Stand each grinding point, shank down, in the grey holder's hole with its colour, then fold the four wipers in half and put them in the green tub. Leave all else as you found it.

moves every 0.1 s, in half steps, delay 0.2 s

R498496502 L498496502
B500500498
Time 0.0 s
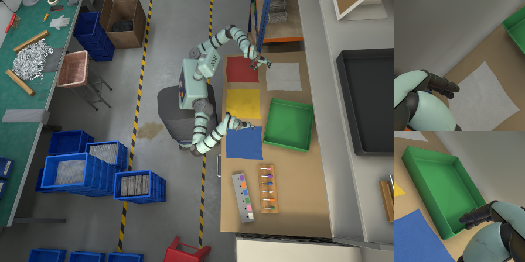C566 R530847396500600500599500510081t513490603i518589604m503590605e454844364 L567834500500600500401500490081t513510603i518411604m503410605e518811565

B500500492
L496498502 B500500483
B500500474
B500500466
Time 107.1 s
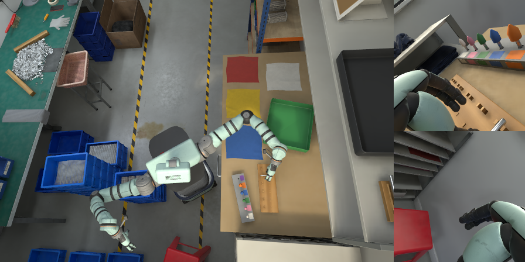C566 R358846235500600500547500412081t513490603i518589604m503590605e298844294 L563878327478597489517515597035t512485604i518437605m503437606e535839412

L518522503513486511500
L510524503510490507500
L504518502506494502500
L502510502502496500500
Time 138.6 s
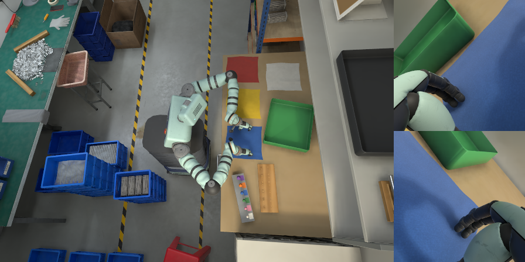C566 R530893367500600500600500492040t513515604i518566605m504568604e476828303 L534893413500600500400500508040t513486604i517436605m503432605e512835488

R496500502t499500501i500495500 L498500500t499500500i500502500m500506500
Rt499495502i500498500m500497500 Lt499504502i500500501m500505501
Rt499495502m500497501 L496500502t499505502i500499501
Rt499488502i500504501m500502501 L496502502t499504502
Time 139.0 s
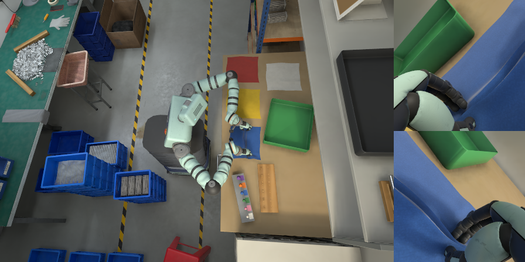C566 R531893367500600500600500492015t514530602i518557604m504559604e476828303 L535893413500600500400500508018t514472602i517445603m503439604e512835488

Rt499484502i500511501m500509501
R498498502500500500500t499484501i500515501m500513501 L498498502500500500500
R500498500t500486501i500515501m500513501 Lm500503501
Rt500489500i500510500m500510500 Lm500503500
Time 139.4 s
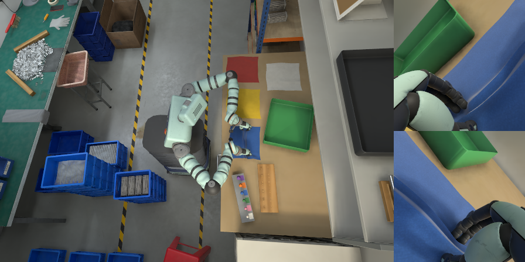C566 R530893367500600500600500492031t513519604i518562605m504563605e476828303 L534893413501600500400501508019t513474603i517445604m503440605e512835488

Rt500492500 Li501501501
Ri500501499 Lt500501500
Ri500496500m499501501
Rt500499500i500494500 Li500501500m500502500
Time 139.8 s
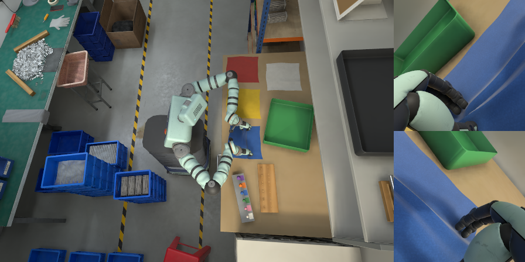C566 R531893367500600500600500492054t513507604i518574605m504573605e476828303 L535893413501600500400501508019t513475604i518445605m504443605e512835488

Rm500499501 Lm500501500
R498500502t500503500m500498501 L498500500t500501500i499500500
R498502502t500504500m500497500 L498502500t500502500i500499500m500499500
Rt500504500m500496500 Lt500503501i500498500
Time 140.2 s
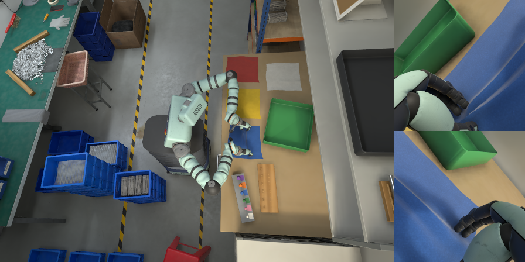C566 R531893367501600500600499492052t512507604i518569605m503573605e476828303 L535893413501600500400501508019t513476604i517445605m504444605e512835488

Rt500503500
Rt500503500m500495500 Li500497501
Rt500504500m500495500 L500504502t499504501m500499501
R498502500m500495500 Lt499505501
Rt500504500i500497500 Lt499500500i500502500m500502500
Rt500505500i500495500m500495500 L498502502t500497500i500505500m500505500
Ri500495500 Li500505500
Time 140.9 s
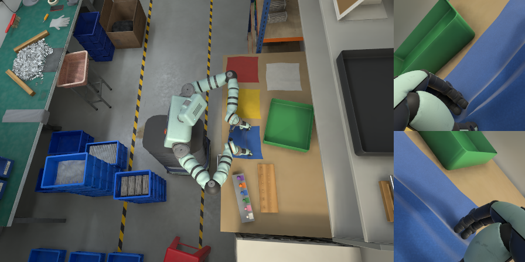C566 R531893367501600500600499492047t512509604i518568605m503569605e476828303 L535893413501600500400501508020t513476604i518444605m504443605e512835488

Rt500505500i500495500m500495500 L498504500t500496500i500506500m500505500
Ri500495500m500495500 L498504500t500496500i500507500m500506500
Rt500505500i500495500m500495500 Lt500496500i500504500
Ri500495500m500495500 L498504502t500495500i500501499m500507499
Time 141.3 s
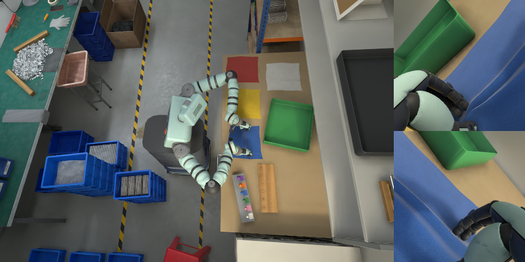C566 R531893367501600500600499492041t512511604i518562605m503566605e476828303 L535893413501600500400501508015t513475604i518448606m503447606e512835488

Rt500505500i500495500m500495500 L496502502t500494500m500502499
Ri500495500m500495500 Lt500493499
R500500500t500505500i500495500m500495500 Lt500493499
Rt500506500i500495500m500495500 Lt500492497i500505498m500503499
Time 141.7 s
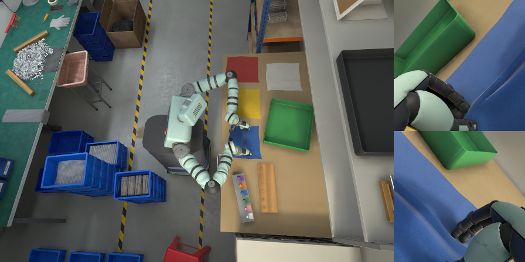C566 R530893367500600500600500492034t512512605i518557605m503561605e476828303 L534893413501600500400501508009t513472605i518449606m503451605e512835488

Rt500506500i500494500m500495500 Lt502481492i499513495m500507497
R498502502t500507500i500494500m500495500 Lt503471485i499520491m501511495
Rt500507500i500494500m500495500 L500502500t503471484i499519491m501510495
R498502500t501508500i500494500m500495500
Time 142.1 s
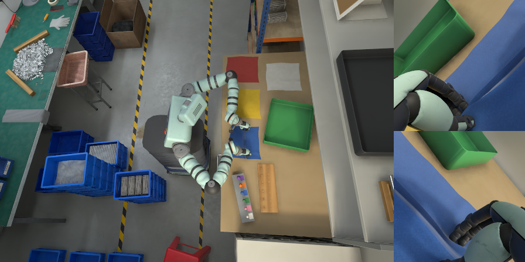C566 R531893367500600500600500492025t512516605i518551606m503555605e476828303 L534893413501600500400501508000t514465603i517452604m503453604e512835488

R500502500t501509499i500493499m500495500 L500504502
Rt501504499i500493499m500495500
Ri500494499m500495500
Ri500495499m500495500
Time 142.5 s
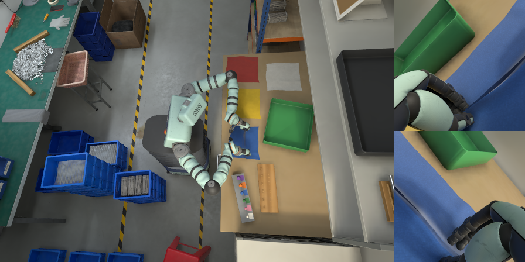C566 R530892367500600500600500492013t512521605i518544606m503549605e476828303 L534893413501600500400501508000t514465603i518452604m504454604e512835488

Rm500495500 L500502500
Rm500495500
R498504500m500495500
Rt500504500m500498500
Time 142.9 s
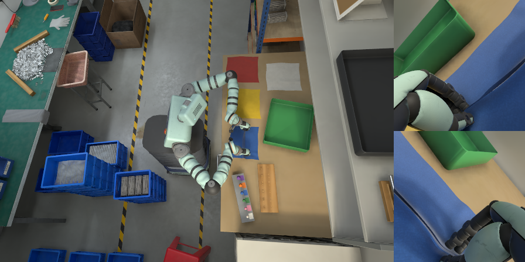C566 R531893367500600500600500492008t512520605i518538604m503543605e476828303 L535893413501600500400501508000t514465603i518452604m504454604e512835488

R498502500t501516496i499493497m501497498 Lt503472484
Rt503528490i498486492m501493495
Rt504534485i496482489m501490494
Ri496483489m501492495
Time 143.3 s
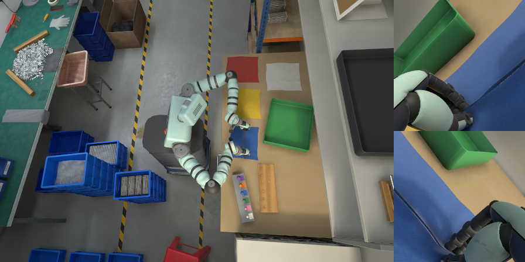C566 R530893367500600500600500492001t513524604i518536603m504539604e476828303 L534893413501600500400501508000t514465603i518452604m504454604e512835488

R500502500
Rt504533484i496481488m501491495
hold
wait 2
R500498500t504533484m501490494 L498498500
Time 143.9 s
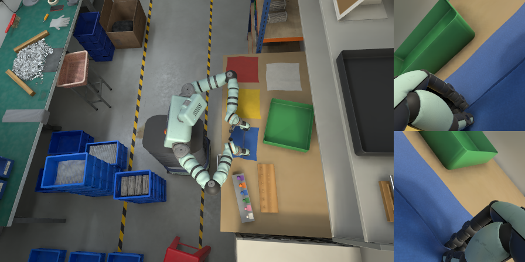C566 R530893367500600500600500492000t513526604i518537604m504538604e476828303 L534893413501600500400501508000t514465603i518452604m504454604e512835488

R500492500 L498492500
R500482500 L500482502
R498470502 L498472502i499520490
R496462502 L496464502
R496460502 L496460502
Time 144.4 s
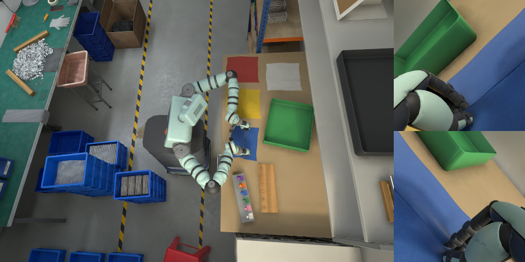C566 R531890367500600500600500492000t513526604i518537604m504538604e475827303 L535890413501600500400501508000t514464603i517452605m504454604e512833489

R498460502 L498458502m500509496
R500460500 L500460502
R498460500 L500460502
R498458502 L498458502
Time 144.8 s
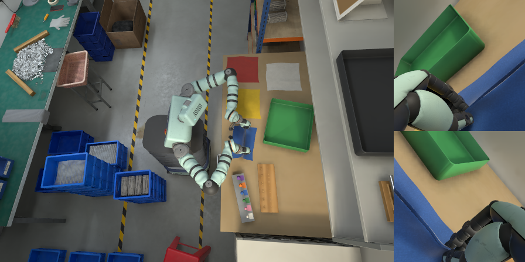C566 R531881367500600500600500492000t513526604i518537604m504538604e473823303 L535881413501600500400501508000t514464603i516452605m505455604e510828489

R498458502 L498458500
R498460502 L498460500
R498460502 L498460502
R498460502 L498460502
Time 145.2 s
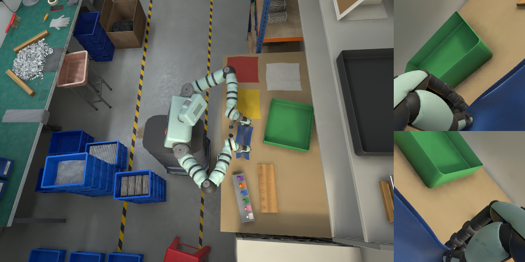C566 R531872367500600500600500492000t513526604i518537604m504538604e471820303 L535872413501600500400501508000t514465603i516452605m505455604e509823489

R498458502 L498460502
R498458500 L498458502
R498458500 L498458502
R498458502 L498458502
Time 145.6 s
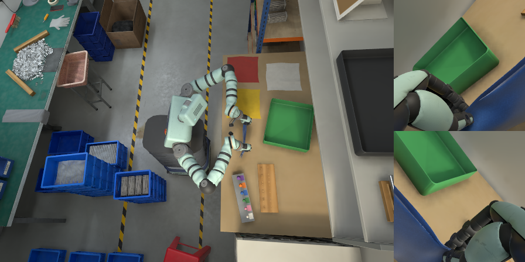C566 R531864367500600500600500492000t513526604i518537604m504538604e470817303 L535864413501600500400501508000t514465603i516452605m505455604e506818490

R498460502 L498460502
R498460502 L498460502
R498460502 L498460502
R498458502 L498460502
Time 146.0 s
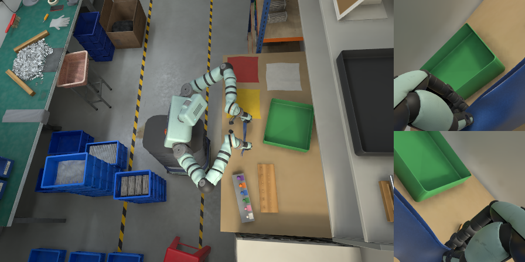C566 R531855367500600500600500492000t513526604i518537604m504538604e468814304 L535855413501600500400501508000t514465603i516452605m505455604e504814489

R498462502 L498464502
R498468502 L498468502
R498478500 L500476502
R498486500 L498486502
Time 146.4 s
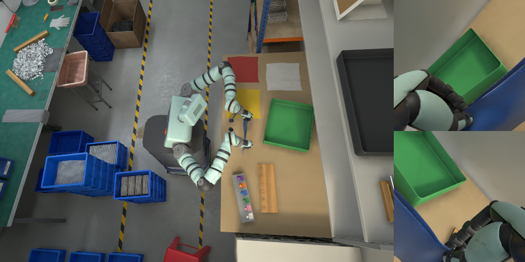C566 R530848367500600500600500492000t513526604i518537604m504538604e468812305 L535848413501600500400501508000t514465603i516452605m505455604e502810489

R498492502 L498492500
hold
hold
hold
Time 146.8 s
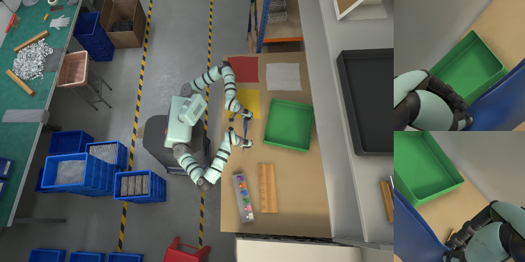C566 R531846367500600500600500492000t513526604i518537604m504538604e467811306 L535846412501600500400501508000t514465603i516452605m505455604e502809489

hold
hold
hold
hold
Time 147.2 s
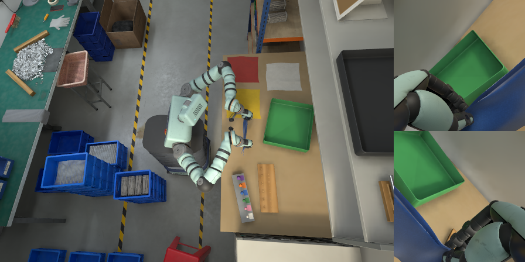C566 R531846367500600500600500492000t513526604i518537604m504538604e467811306 L535846412501600500400501508000t514465603i516452605m505455604e502809489

hold
hold
hold
hold
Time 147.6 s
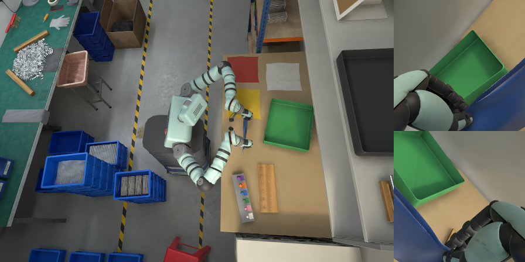C566 R531846367500600500600500492000t513526604i518537604m504538604e467811306 L535846412501600500400501508000t514465603i516452605m505455604e502809489

hold
hold
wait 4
B503506500
B508516500
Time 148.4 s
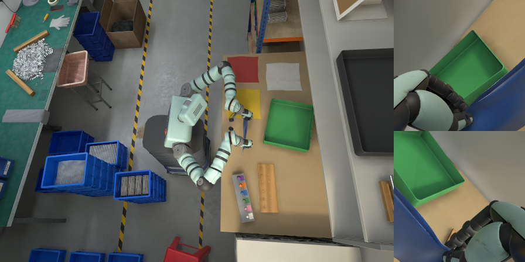C566 R531846367500600500600500492000t513526604i518537604m504538604e467811306 L535846412501600500400501508000t514465603i516452605m505455604e502809489

B514527500
B519538500
B523546500
B526551500
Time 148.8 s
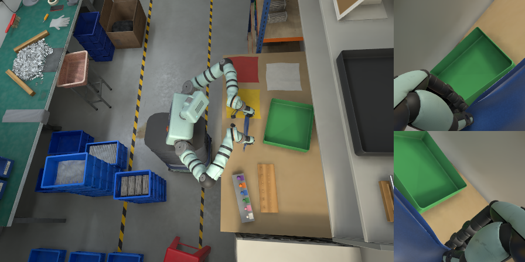C566 R537846378500600500600500492000t513526604i518537604m504538604e475811317 L541846423501600501400501508000t514465603i516452605m505455604e509810500

B527553500
Ri496481488 B527553500
B525550500
B522543500
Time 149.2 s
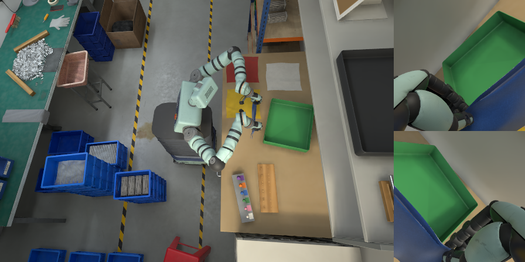C566 R551846400500600500600500492000t513526604i518537604m504538604e488811339 L555846446501600500400501508000t514465603i516452605m505455604e522809522

B518534500
B512524500
B506513500
B501503494
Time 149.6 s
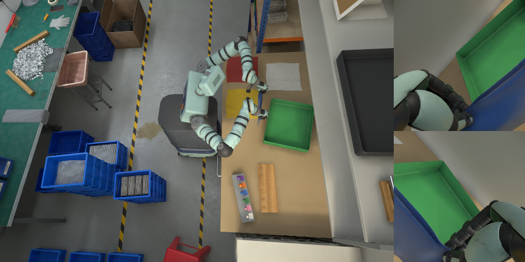C566 R560846416500600500600500492000t513526604i518537604m504538604e497811353 L565846462500600500400500508000t514465603i516452605m505455604e531809537

B500499479
B500499462
B500500450
R502498502 B500500447
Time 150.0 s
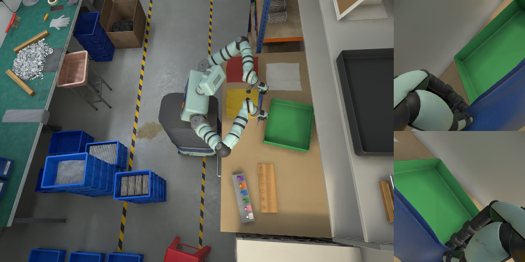C566 R556846408501600500599500486000t513526604i518537604m504538604e490811350 L563846453501600500401501514000t514465603i516452605m505455604e536809531

B500500453
B500500467
B500500485
hold
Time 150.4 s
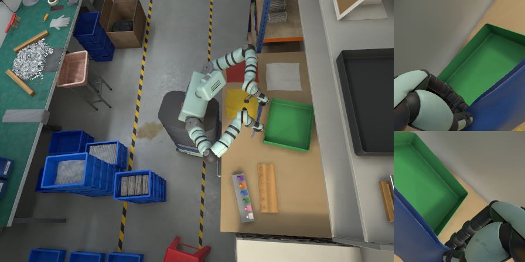C566 R547846391500600500596500472000t513526604i518537604m504538604e473811343 L560846434501600501404501528000t514464603i516452605m505455604e544809516

hold
hold
hold
hold
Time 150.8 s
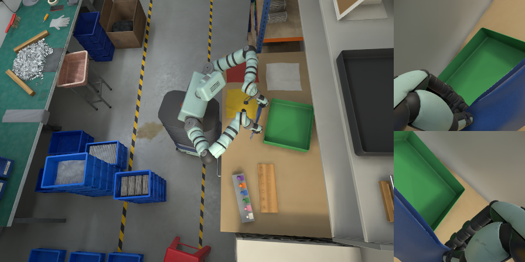C566 R547846391500600500596500472000t513526604i518537604m504538604e473811343 L560846434501600500404501528000t514464603i516452605m505455604e544809515

hold
hold
hold
hold
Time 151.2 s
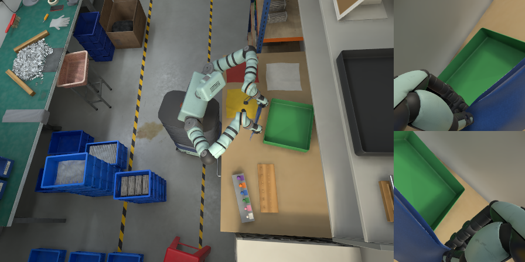C566 R547846391500600500596500472000t513526604i518537604m504538604e473811343 L560846434501600500404501528000t514464603i516452605m505455604e544809515

hold
hold
hold
hold
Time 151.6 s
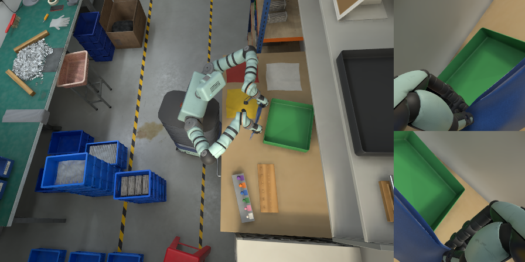C566 R547846391500600500596500472000t513526604i518537604m504538604e473811343 L560846434501600500404501528000t514464603i516452605m505455604e544809515

hold
hold
hold
hold
